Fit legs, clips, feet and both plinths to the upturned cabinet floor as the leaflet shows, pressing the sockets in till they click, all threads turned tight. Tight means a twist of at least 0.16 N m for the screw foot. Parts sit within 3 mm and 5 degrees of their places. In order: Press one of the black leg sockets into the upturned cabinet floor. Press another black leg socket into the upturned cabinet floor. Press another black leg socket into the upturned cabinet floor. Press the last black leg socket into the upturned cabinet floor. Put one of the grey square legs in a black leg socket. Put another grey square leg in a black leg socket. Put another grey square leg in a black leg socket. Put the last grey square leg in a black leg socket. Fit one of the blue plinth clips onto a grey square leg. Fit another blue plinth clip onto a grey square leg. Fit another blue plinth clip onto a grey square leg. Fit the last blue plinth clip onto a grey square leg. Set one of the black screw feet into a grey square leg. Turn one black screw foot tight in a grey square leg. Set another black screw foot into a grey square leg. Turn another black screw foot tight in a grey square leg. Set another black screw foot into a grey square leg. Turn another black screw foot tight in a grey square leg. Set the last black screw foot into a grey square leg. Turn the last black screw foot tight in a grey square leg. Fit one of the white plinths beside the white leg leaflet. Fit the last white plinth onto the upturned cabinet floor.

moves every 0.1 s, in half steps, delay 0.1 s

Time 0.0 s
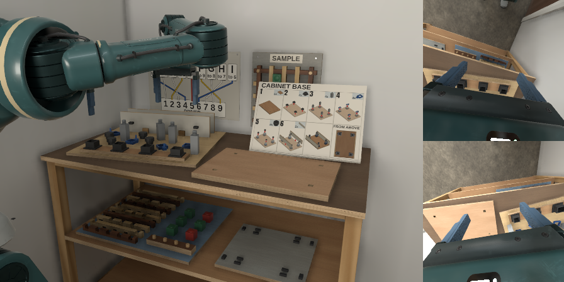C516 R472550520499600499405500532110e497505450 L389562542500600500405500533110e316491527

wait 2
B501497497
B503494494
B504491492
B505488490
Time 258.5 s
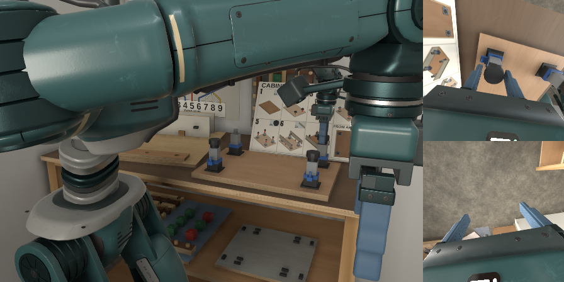C516 R537550333499600500535500594110e467506310 L594588549500600500469500405048e552502495

L500502500500394500500
L500502500500394500500
L500500500500394500500
L500500500500392500500
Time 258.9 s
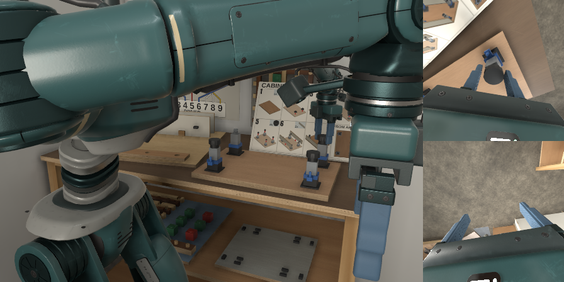C516 R537550333499600501535500594110e467506310 L594588549500600500545500411048e553505493

L502500499500392500500
L500500500501392502500e500508493
L500500500501394502500
L500500500500394500500
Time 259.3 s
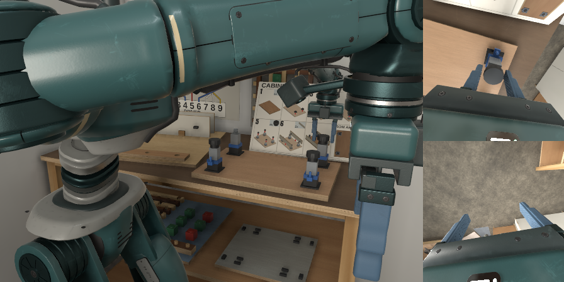C516 R537551333499600501535500594110e467506310 L594588549500600500595500470048e553508491

L500500500500392500500
L500500500500392500500
L500500500502394499500
L500500500500394500500
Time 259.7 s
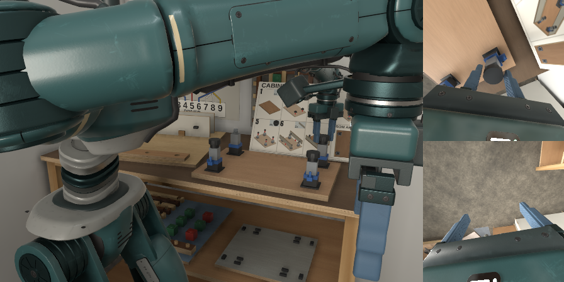C516 R537550333499600501535500594110e467506310 L594588549500600500588500547048e553511490

L500500500500394500500
L500500500500394500500
L500500500500392500500
L500500500500392500500
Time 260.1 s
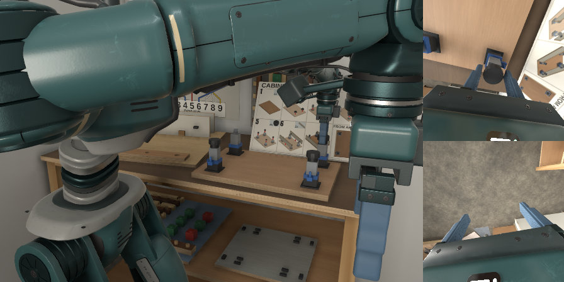C516 R537550333499600501535500594110e467506310 L594588549500600500529500596048e553513489

L500500500500402500500
L500500500500438500500
L500500500500476500500
hold
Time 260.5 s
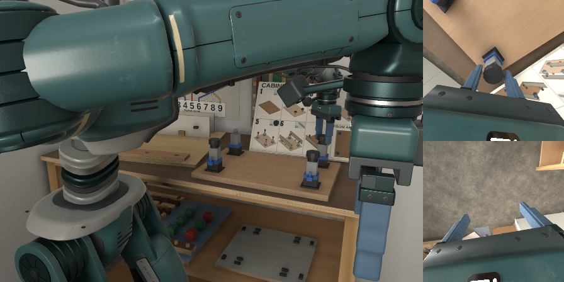C516 R537550333499600501535500594110e467506310 L594588549500600500473500596048e554514488

hold
L500500500500546500482
L500500500500592500500e500484507
L500500500500612500500
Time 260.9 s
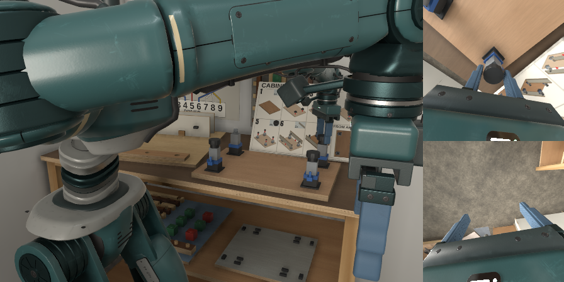C516 R537550333499600501535500594110e467506310 L594588549500600500494500600040e554514488

L500500500500614500500
L500500500500614500500
L500500500500614500500
L500500500500612500500
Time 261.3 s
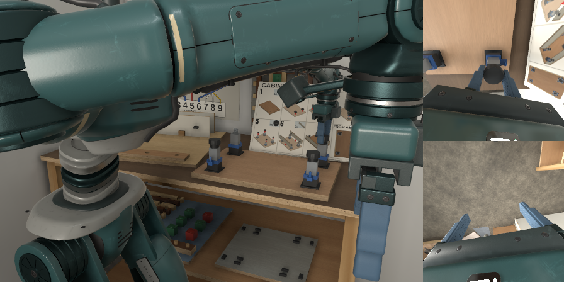C516 R537551333499600501535500594110e467506310 L594588549500600500570500571039e553511489

L498500501500614500500
L498500501500614500500
L500500500500612500500
L500500500501612502500
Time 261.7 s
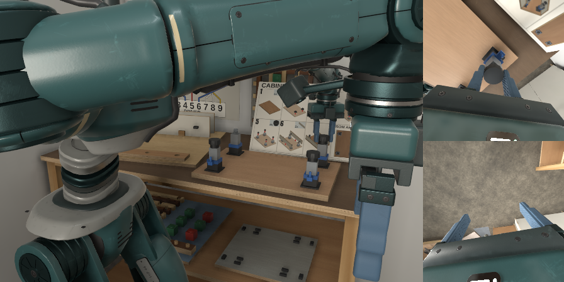C516 R537551333499600501535500594110e467506310 L594588549501600500600499496039e553509490

L500500500501614502500
L498500501500614500500
L498500501498610501500
L498500501500598500500e498484511
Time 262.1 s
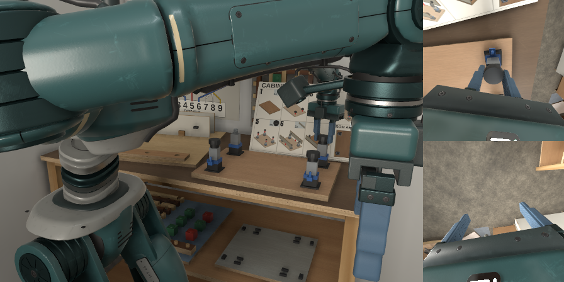C516 R537551333499600501535500594110e467506310 L594588549500600500564499423039e553507492

L498500501500584500500
L500500500500576500500
L500500500501574502500
L500500500501574502500
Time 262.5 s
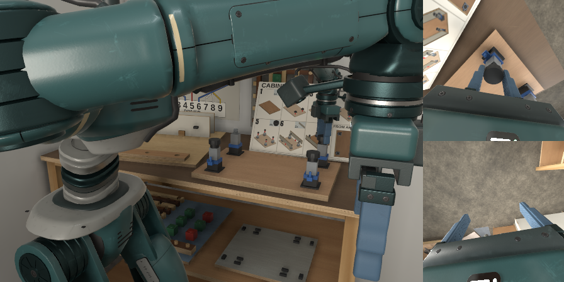C516 R537550333499600501535500594110e467506310 L594588549500600500508500400039e552504494

L500500500500576500500
L501500502500576500500
L500500500500576500500
L500500500500574500500
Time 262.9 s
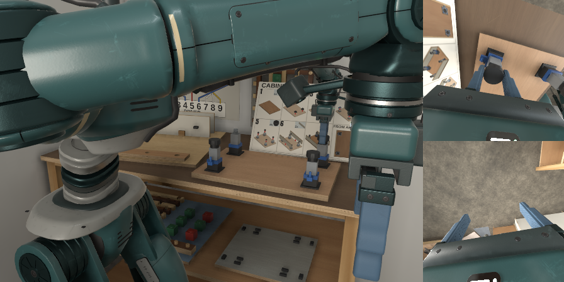C516 R537550333499600501535500594110e467506310 L594589549500600500454500411039e552502495

L500500500500572500500
L500500500500480500500
hold
hold
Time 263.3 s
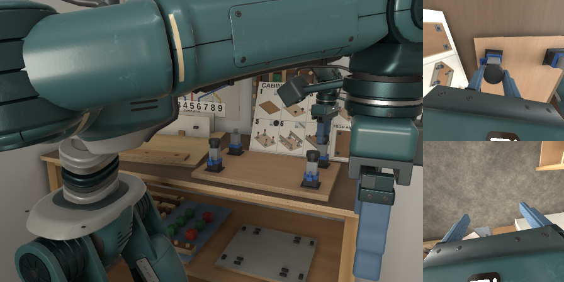C516 R537550333499600501535500594110e467506310 L594589549500600500444500417039e552501496

hold
hold
L500500500500498500513
hold
L500498500
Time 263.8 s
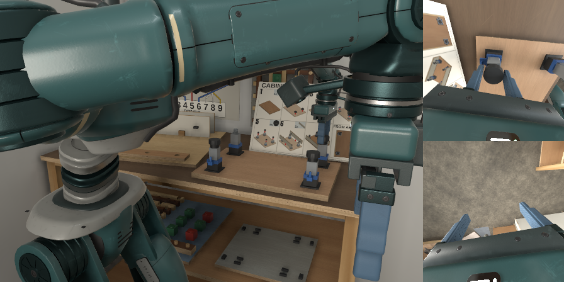C516 R537550333499600501535500594110e467506310 L594589549500600500445500416047e552502495

hold
hold
hold
L500478500
L496454501500500500504
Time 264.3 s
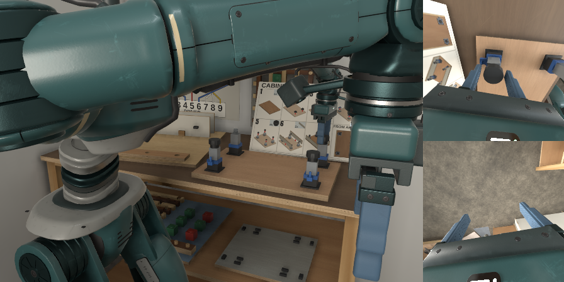C516 R537550333499600501535500594110e467506310 L594588549500600500445500416052e552502495

L471436508
L443436516
L419458524500498500500
L404486527500492500500
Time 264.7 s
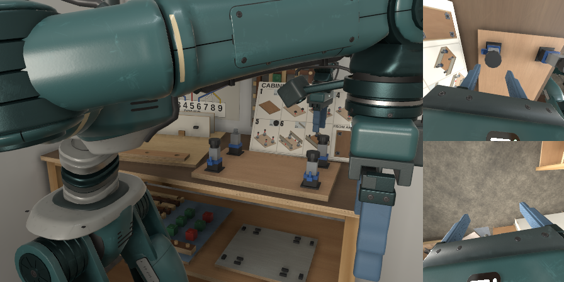C516 R537551333499600501535500594110e467506310 L588577550500600500445500416056e550492493

L407506528500472500500
L416514524500450500500
L423516523498438501500
L425516522500438503500
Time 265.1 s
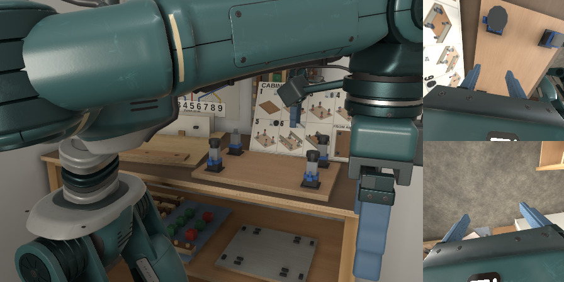C516 R537550333499600501535500594110e467506310 L569576556501600500463500407056e547485494

L425516522501438502500
L426516521501440502500
L437512518500456500500
L452510515500474500500
